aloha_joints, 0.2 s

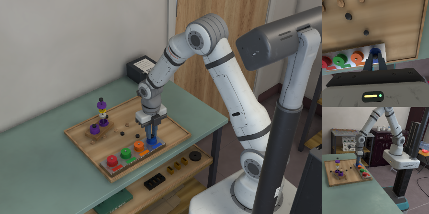R joints -11 33 116 0 31 12, 522 92 66, 0 0 -100, -1 -100 0, 15. Torso joints 500. Base. Camera -476 750 1161, 64 -45 -63, -57 -82 0
[-0.198, 0.572, 2.027, -0.003, 0.540, 0.210, 0.14, 0.500, 0.000, 0.000, 0.000]

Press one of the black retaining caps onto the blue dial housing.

[-0.198, 0.580, 2.027, -0.003, 0.534, 0.210, 0.00, 0.500, 0.000, 0.000, 0.000]
